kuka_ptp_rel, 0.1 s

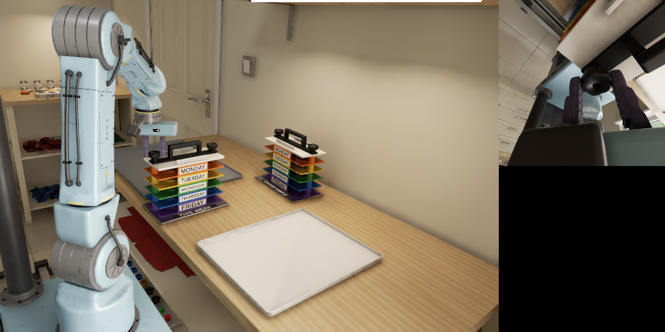R joints -36 3 15 115 -21 73 -28, 293 279 192, 0 0 -100, 86 -52 0, 31. Torso joints 470. Base. Camera -80 -673 546, 57 74 -36, 81 -59 6

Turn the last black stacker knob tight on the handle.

PTP_REL {A1 -0.40, A2 0.48, A3 -0.47, A4 -0.55, A5 -0.13, A6 0.09, A7 10.61}
GRIP(1.2)
